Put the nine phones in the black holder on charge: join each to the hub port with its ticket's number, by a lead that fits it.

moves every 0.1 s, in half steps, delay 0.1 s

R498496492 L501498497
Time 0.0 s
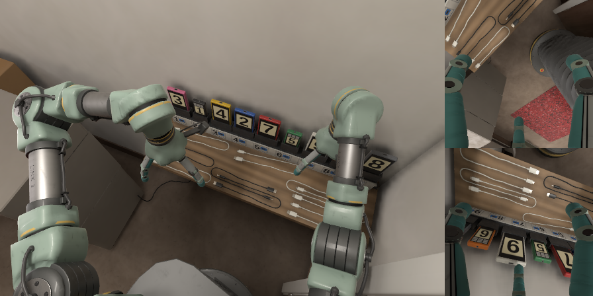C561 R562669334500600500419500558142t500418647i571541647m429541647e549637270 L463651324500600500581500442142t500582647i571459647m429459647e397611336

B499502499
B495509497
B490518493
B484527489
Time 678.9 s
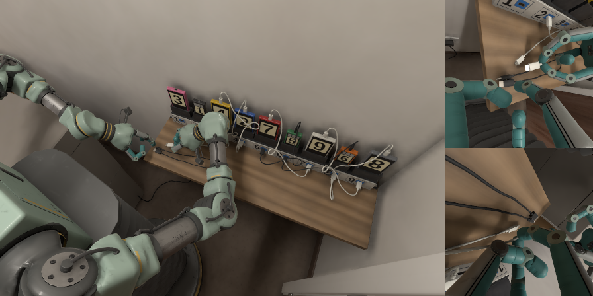C561 R446713372433573512428432514012t500528599i507502641m493502641e488667294 L424710373567573512572431512010t500500647i516490608m483490609e327639395

R501470466503518501500 L504498498
R501478475 L510502502501502502500
R501488484501508502500 L517506507501504502500
L527510514500506500500
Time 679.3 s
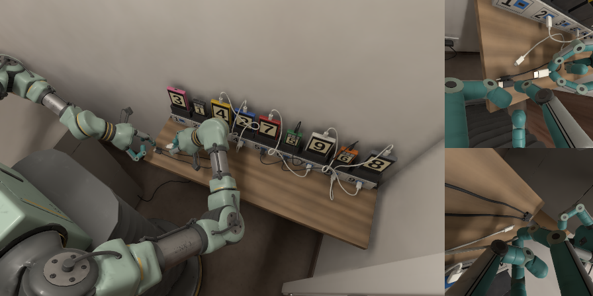C561 R447710368434573518430432519012t500528599i507502641m493502641e491669287 L425710373567573511572432512010t500500647i516490608m483490609e328639396

L536516520500508500500
L543518524500510500500
L547520524500512500500
L544520521500510500500
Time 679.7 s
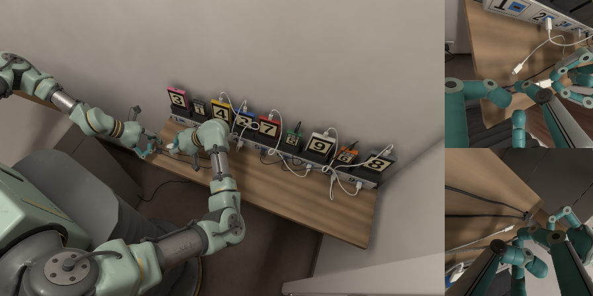C561 R447710368434573518430431520012t500528599i507502641m493502641e492669287 L431714377568573508573432508010t500500647i516490608m483490609e334638397

L536518516500508500500
L527516509
L520514506
L513514500500502500500
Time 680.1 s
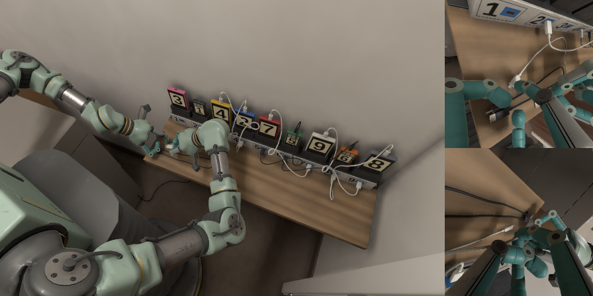C561 R447710368434573518430431520012t500528599i507502641m493502641e492669287 L436717379568573505573432506010t500500647i516490608m483490609e339638398

L510512497
L507512497
L506510495
L506508495
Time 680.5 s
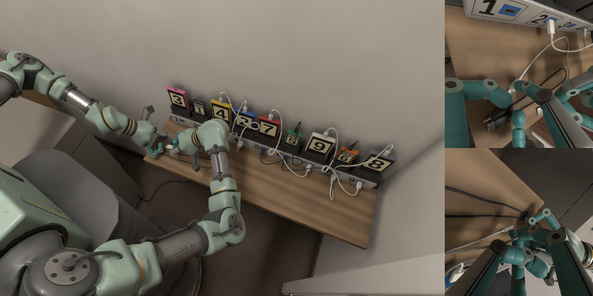C561 R447710368434573518430431520012t500528599i507502641m493502641e492669287 L438719379568573505573432505010t500500647i516490608m483490609e341640397

hold
R502496495500504500500
R507496492502510499500
R514498487503522501500
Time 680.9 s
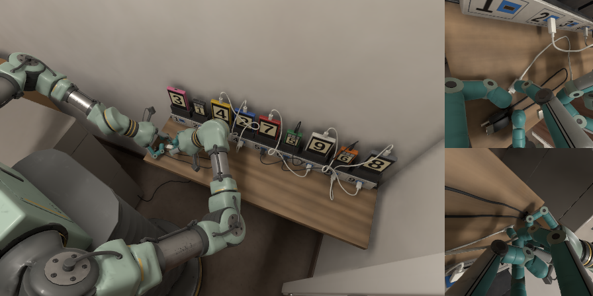C561 R447710368434573520430431521012t500528599i507502641m493502641e492669286 L438720379568573505573432505010t500500647i516490608m483490609e342641397

R521498483506534504500
R526498481506542504500
R529498477507548505500
R529498477507550505500 Lt500499499
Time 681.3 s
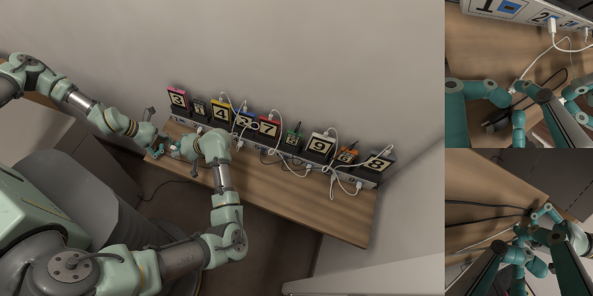C561 R451710366439571535437429533012t500528599i507502641m493502641e493673275 L438720379568573505573432505010t500500647i516490608m483490609e342641397

R531498476507550505500
R530498479509550505500
R531500481509550505500e476532427
R530502483509550505500
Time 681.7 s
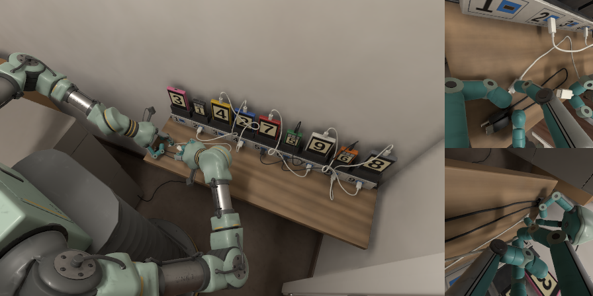C561 R456710363449567554450426546012t500528599i507502641m493502641e492677261 L438720379568573505573432505010t500500646i516490608m483490609e342641397

R531504485507550505500 Lt500499500
R531504487507552505500
R530504488507552505500
R530504488509552505500
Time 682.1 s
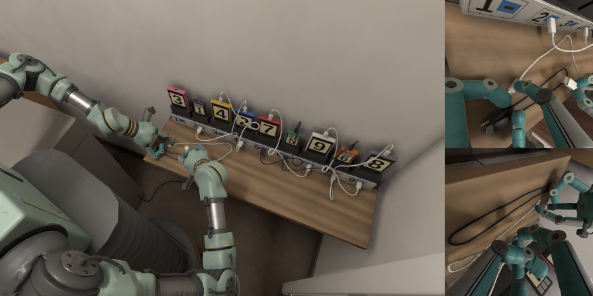C561 R462711362465564569467423555012t500528599i507502641m493502641e486682251 L438720379568573505573432505010t500500647i516490608m483490609e342641397

R530504488509550505500
R531504490508550503500e422542467
R529504491506550504500
R530504492506552504500
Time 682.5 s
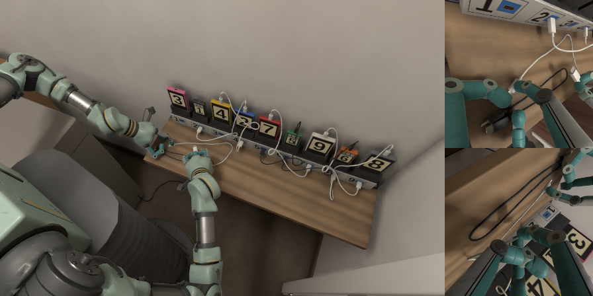C561 R467712360484560578485420558012t500528599i507502641m493502641e475689245 L438720379568573505573432505010t500500647i516490608m483490609e342641397

R530504494507552505500
R530504503509552505500
R529504510509550505500
R529504519506550504500
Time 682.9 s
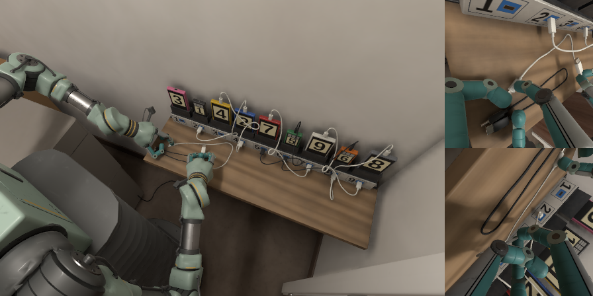C561 R473713361505556582504417556012t500528599i507501641m493502641e459695244 L438720379568573505573432505010t500500647i516490608m483490609e342641397

R529504524506546504500
R527502529504538503500
R527500533504528503500
R525496539503518501500
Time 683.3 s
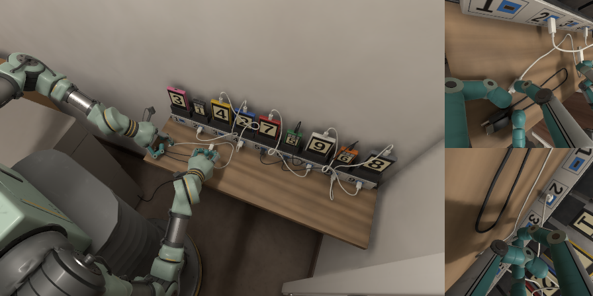C561 R478714365523555581518416552012t500528599i507501641m493502641e445697252 L438720379568573505573432505010t500500647i516490608m483490609e342641397

R523496538
R516496532
R511496523
R506496513
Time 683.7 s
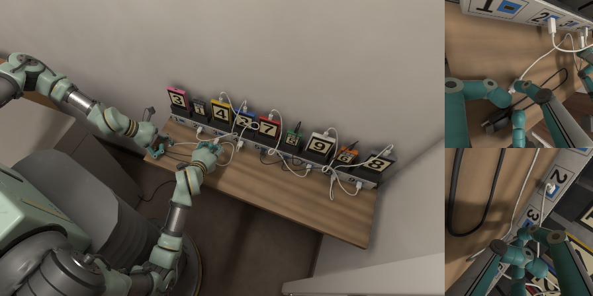C561 R481713371526554580520416550012t500528599i507501641m493502641e445697258 L438720379568573505573432505010t500500647i516490608m483490609e342641397

hold
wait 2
L501496497
L501492497
L501482497
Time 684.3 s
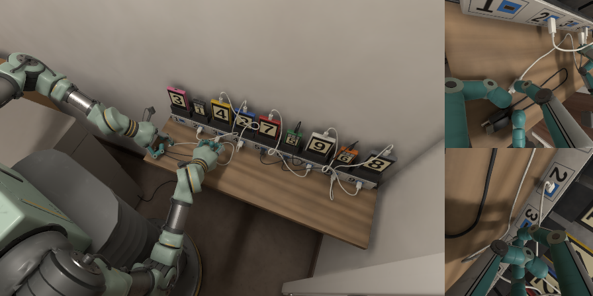C561 R482713372526554580520416550012t500528599i507501641m493502641e445697259 L438720379568573505573432505010t500500647i516490608m483490609e342640397

L501472497
L508458498499496498500t500501500
L517448498495490494500
L532444498488482488500
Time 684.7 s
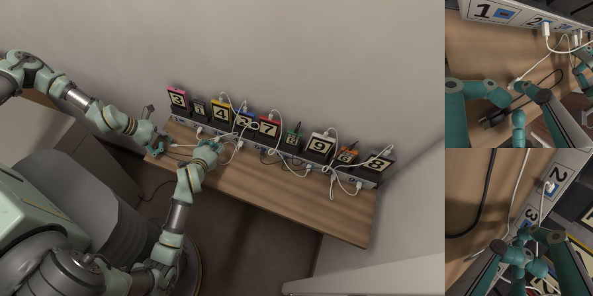C561 R482713372526554580520416550012t500528599i507501641m493502641e445697259 L439714379569573505572431507010t500500647i516490608m483490609e342638398

L546444498483474484500
L556446497481468480500
L564448498480466476500
L568448498479464475500
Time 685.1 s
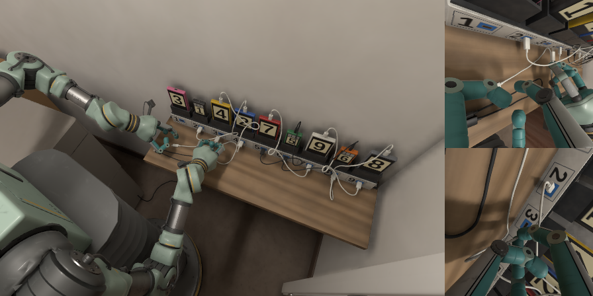C561 R482713372526554580520416550012t500528599i507501641m493502641e445697259 L448706379574566510563426525010t500500647i516490608m483490609e343641397

L568448498477462476500
L568448498477462476500
L568450498477462476500
L568450498476462474500
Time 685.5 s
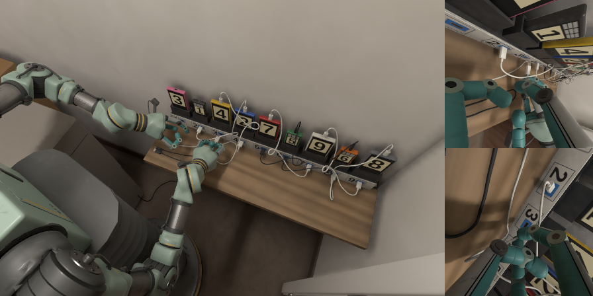C561 R482713372526554580520416550012t500528599i507501641m493502641e445697259 L459698380580558518545423546010t500500647i516490608m483490609e348649393

L568450498478462473500
L568448498478462473500
L567448496479462475500
L568448498477462476500
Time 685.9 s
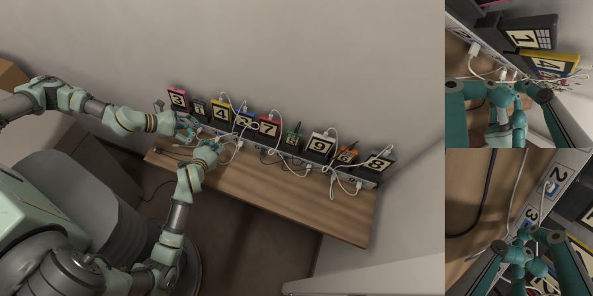C561 R482713372526554580520416550012t500528599i507501641m493502641e445697259 L470690380583548528522426563010t500500647i516490608m483490609e356658388

L567450496477462476500
L565450497477464476500
L559454498481466478500
L547462497485474483500
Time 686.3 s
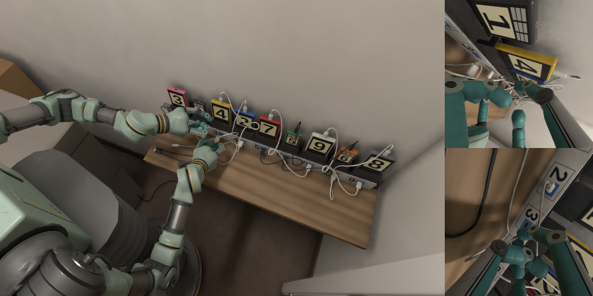C561 R482713372526554580520416550012t500528599i507501641m493502641e445697259 L481682380582542539499433574010t500500647i516490608m483490609e367665380

L532472498489480487500
L519482498
L508490498497494495500
hold
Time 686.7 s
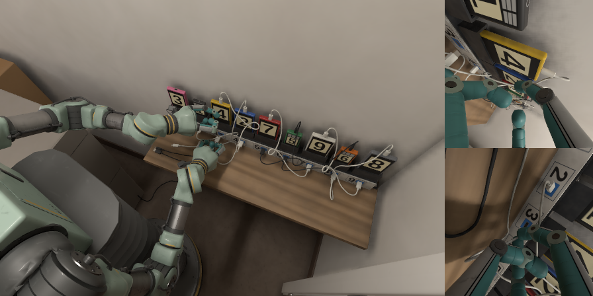C561 R482713372526554580520416550012t500528599i507501641m493502641e445697259 L486678380580540544489437577010t500500647i516490608m483490609e373667376

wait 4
L497498499
hold
hold
Le502484514
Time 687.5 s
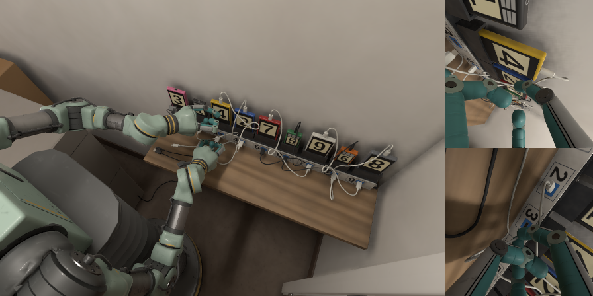C561 R482713372526554580520416550012t500528599i507501641m493502641e445697259 L486678380581539545488437577010t500500647i516490608m483490609e373667376

Le506464530
Le510444544
Le515432549
Le518426547
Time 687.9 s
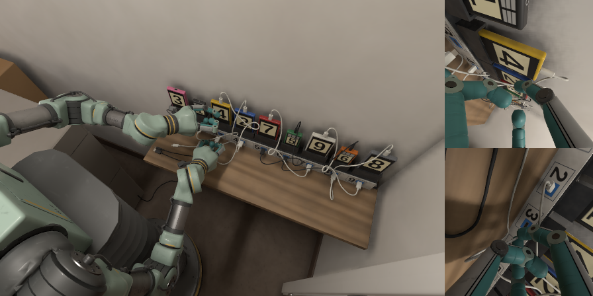C561 R482713372526554580520416550012t500528599i507501641m493502641e445697259 L486678380581539545488437577010t500500647i516490608m483490609e374660381

Le521424543
Le521426539
hold
Le512464516
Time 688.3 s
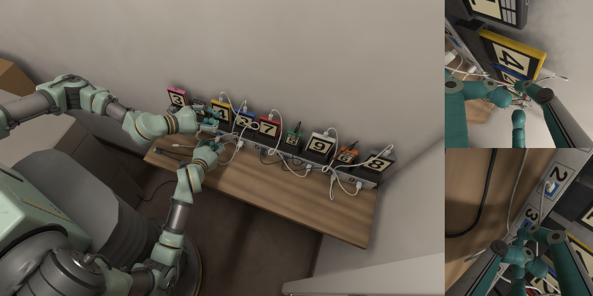C561 R482713372526554580520416550012t500528599i507501641m493502641e445697259 L486678380581539545488437577010t500500647i516490608m483490609e377649387

hold
hold
hold
hold
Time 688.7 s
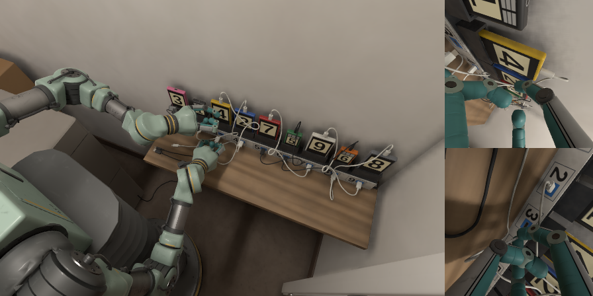C561 R482713372526554580520416550012t500528599i507501641m493502641e445697259 L486678380581539545488437577010t500500647i516490608m483490609e378647388

R499504503501500502500 L493502499496500497500
R500512504500502504500 L486510502492502493500
R503518510501502506500 L473526509483502484500
R503520512501502506500 L462538514477502476500
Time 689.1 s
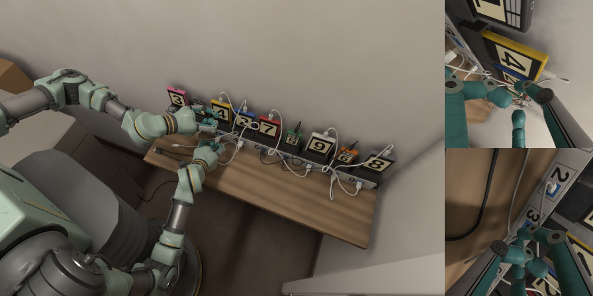C561 R482715373525554580522416550012t500528599i507501641m493502641e445697260 L484680381582538543486441579010t500500647i516490608m483490609e375649389

R503514512 L451550519471502467500
R503506510 L445554520469502464500
R501500506501500502500 L445556520467504465500
L448554516471504467500
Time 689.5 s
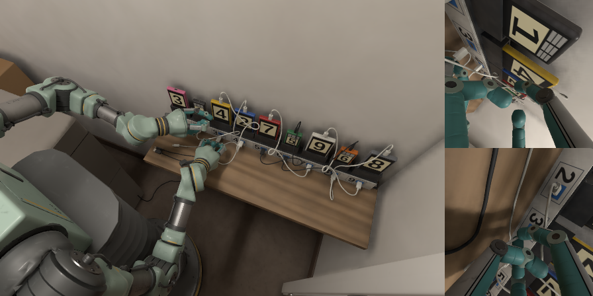C561 R483717375525555580523416550012t500528599i507501641m493502641e446696261 L477688384589529536477458588010t500500647i516490608m483490609e360658387

L458544514476504474500
L469532509481502480500
L482516504
hold
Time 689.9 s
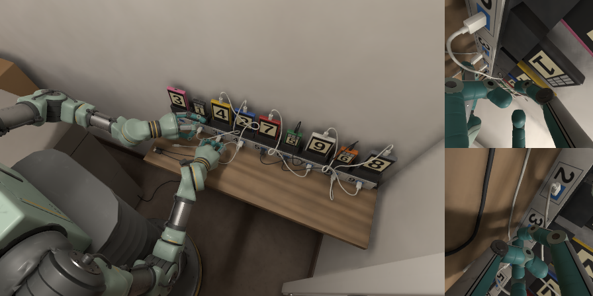C561 R483717375524555580524417550012t500528599i507501641m493502641e446696262 L471695386592521532474472593010t500500647i516490608m483490609e350665383

L497500499
hold
hold
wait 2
R500496500
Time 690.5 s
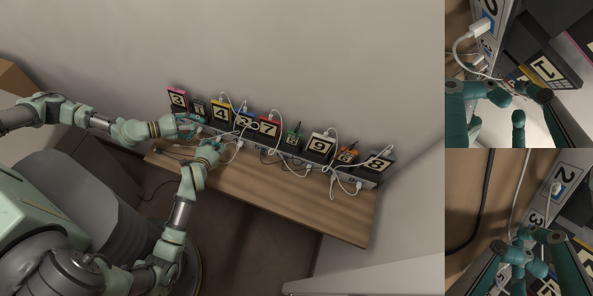C561 R483717375524555580524417550012t500528599i507501641m493502641e446696262 L471695386592521532474473593010t500500647i516490608m483490609e350666382

R503496501
R504496505
R503496505
R503496507
R503496510
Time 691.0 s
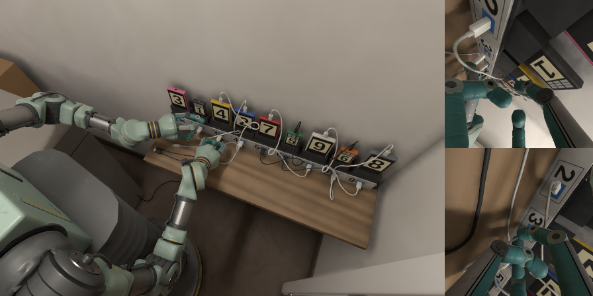C561 R483717376524555580524417550012t500528599i507501640m493502641e447696263 L471695386592521532474473593010t500500647i516490608m483490609e350666382

R506496513
R508496516
R510494520 L499498498
R510494520t500500501
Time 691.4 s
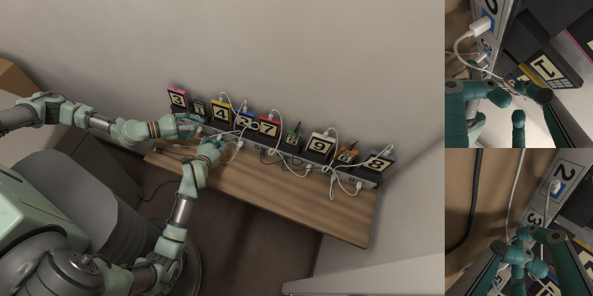C561 R484717377524555580524417550012t500528599i507500639m493501640e448696264 L471695386592521532474473593010t500500647i516490608m483490609e350666382

R509492522i486502493m515503493
R509494524t500500502i486503494m514504494
R509494524
R511492528
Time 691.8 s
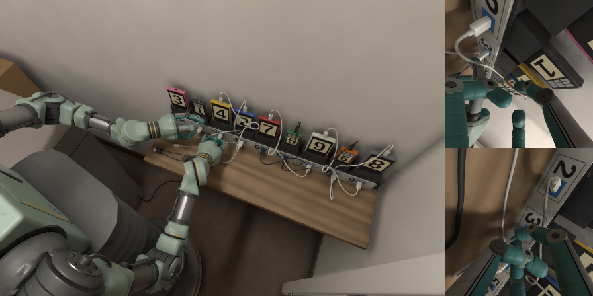C561 R485717379524555580524417550012t500528601i507497638m493498638e449695267 L471695386592521532474473593010t500500647i516490608m483490609e350666382

R512492530
R513492531
R513494531t500500498
R511494528
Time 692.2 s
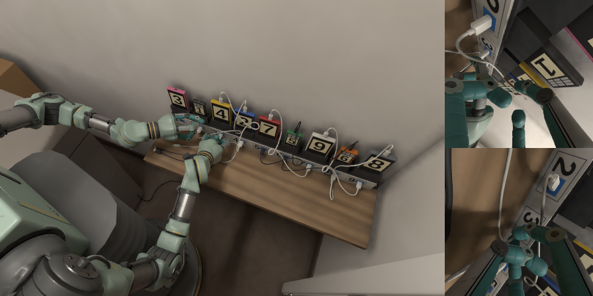C561 R485716380524555580524417551015t500528601i507493635m494494635e449695269 L471695385592521532474473593010t500500647i516490608m483490609e350666382

R509496522m510508499
R505498515
R502500508t500500501i491506499
R500502500t500500502
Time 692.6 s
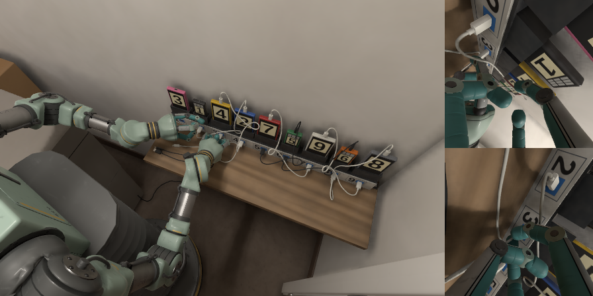C561 R485716381524555580524417551016t500528599i507492634m493493635e449695268 L471695386592521532474473593010t500500647i516490608m483490609e350666382

R497502493
R496502491
R494500492t500500498
Ri490503497m511505497
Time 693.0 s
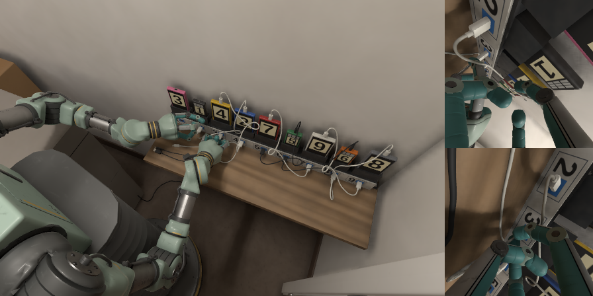C561 R485717379524555580524417550013t500528601i508496636m494497637e449695266 L471695386592521532474473593010t500500647i516490608m483490609e350666382

hold
Ri489501496m512503495
R498498501i489502496
Rt500500501m513503495
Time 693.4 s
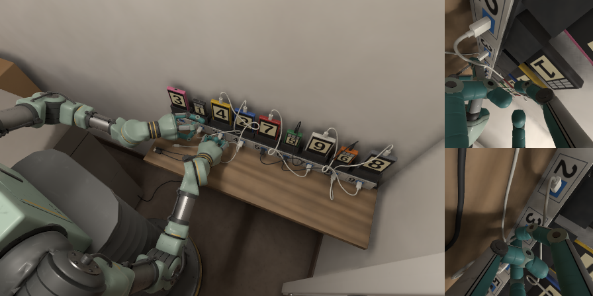C561 R485717379524555580524417550012t500528599i508498638m494499638e448696266 L471695386592521532474473593010t500500647i516490608m483490609e350666382

hold
Rt500500502i506503500m494503500
Rt500500502
Rt500500501i506502499m494502499
Rt500500498i508505502m492504502
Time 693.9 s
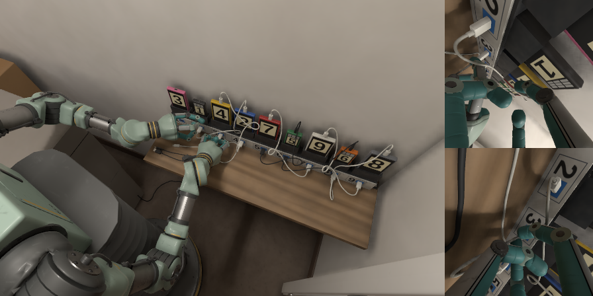C561 R485717379524555580524417550018t500528601i512501637m489501638e448696266 L471695386592521532474473593010t500500647i516490608m483490609e350666382

Ri510507504m489507505
Ri508506505m490509506
Rm491511505
Ri499502502m497505503
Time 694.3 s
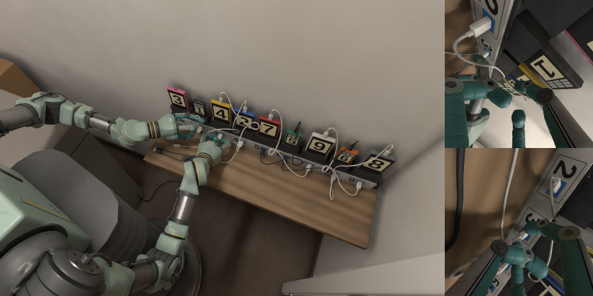C561 R485717379524555580524417550033t500528599i521507642m479510643e448696266 L471695386592521532474473593010t500500647i516490608m483490609e350666382

Rt500500501i497502502m502501502
Ri496501502m504498502
Rt500500502i497501502m504499502
Rt500500502i499501502m502500502
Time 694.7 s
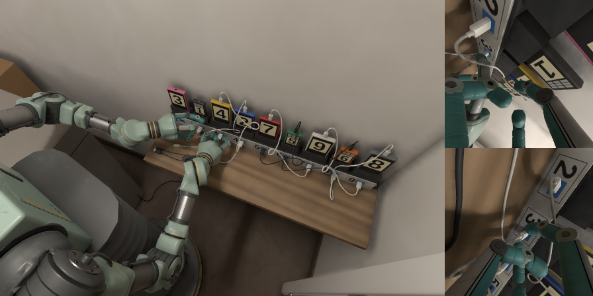C561 R485717379524555580524417550030t500528600i518509644m481510645e448696266 L471695386592521532474473593010t500500647i516490608m483490609e350666382

Rt500500502i500501502m501500501
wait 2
R498494496 L495500498504504503500
R496492491 L489502496507506505500
R492486479 L478506495515512513500
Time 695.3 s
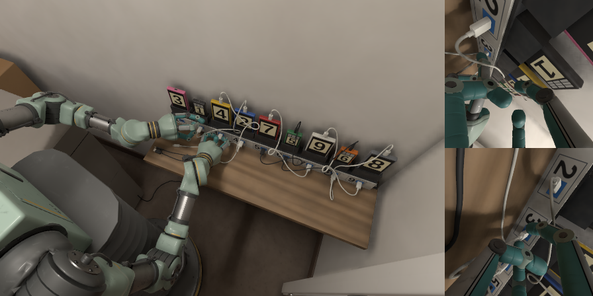C561 R485717379524555580524417550030t500528602i518510646m482511646e448696266 L470695386593521531475472593010t500500647i516490608m483490609e349665383

R487480469 L470508492522518518500
R482472458 L461512492528522522500
R477468451500498500500 L457514490530524525500
R476472454499490498500 L453518489533524526500
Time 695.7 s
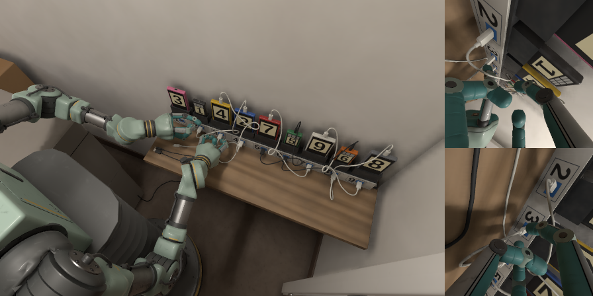C561 R482714374524555580524417550030t500528602i518510646m482511646e446697261 L466697385593527525487459590010t500500647i516490608m483490609e346658388

R475478463496482497500 L455516489534526528500
R474488479495470494500 L455518489534526528500e495432540
R474494492493460495500 L455516489534526528500
R477498502492454493500 L455518490532526529500
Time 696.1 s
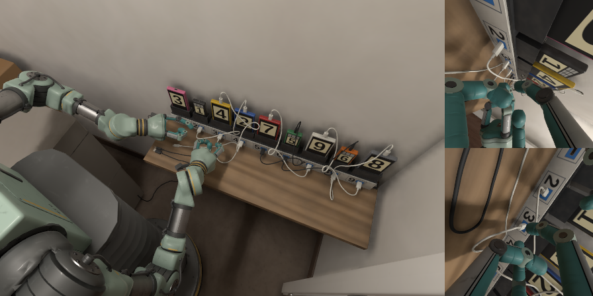C561 R478711369517556581516417554030t500528602i518510646m482511646e452696255 L458701383591537518507442581010t500500647i516490608m483490609e344648394

R476500505492450493500 L455516489532526529500
R477500507492450493500 L455516489534526528500
R475500508492448493500 L455516489534526528500
R475500508492448493500e586462523 L455516489534526528500
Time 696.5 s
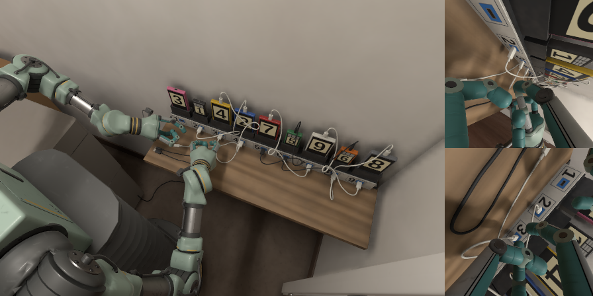C561 R474712370497559580497419559030t500528602i518510646m482511646e468692255 L451704381587548513528431567010t500500647i516490608m483490609e345639398

R475498508491450491500 L455516489532526529500
R475500508491450491500 L455518489534526528500
R475500508491450491500 L455518489534526528500
R476500509492450493500 L455518489534526528500e518464509
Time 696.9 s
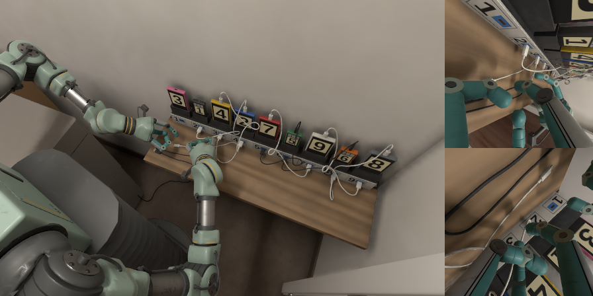C561 R469712372478564574477423559030t500528602i518510646m482511646e480686260 L443708380580559511548426548010t500500647i516490608m483490609e348630401

R476498509490450494500 L455516489534526528500e510474506
R474498510490448494500 L456516488531524527500e504482505
R474498510492448493500 L459514489528522526500e505488502
R474498510492450493500 L469510491523518520500e507492501
